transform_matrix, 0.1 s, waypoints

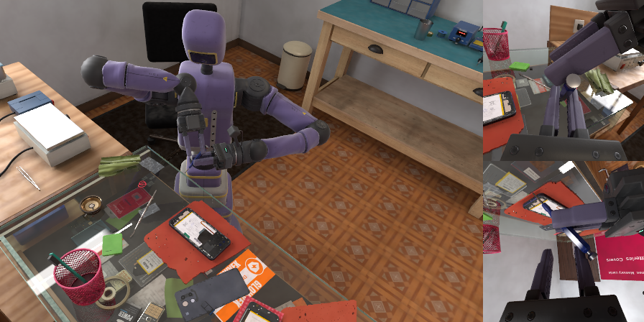R 343 -27 146, 70 18 -69, -25 97 0, 26. L 335 -23 103, 26 -97 1, -97 -26 -1, 9. Camera 1036 -11 788, -71 11 -69, 7 99 9
right matrix: -0.665 -0.250 0.703 0.343 -0.171 0.968 0.182 -0.027 -0.727 0.001 -0.687 0.146; gripper: 0.026
left matrix: -0.010 -0.967 0.256 0.335 0.003 -0.256 -0.967 -0.023 1.000 -0.008 0.006 0.103; gripper: 0.009

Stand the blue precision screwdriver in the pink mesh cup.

right matrix: -0.670 -0.257 0.696 0.339 -0.179 0.966 0.185 -0.026 -0.720 -0.001 -0.694 0.146; gripper: 0.000
left matrix: 0.002 -0.966 0.260 0.338 0.001 -0.260 -0.966 -0.022 1.000 0.002 0.001 0.103; gripper: 0.000
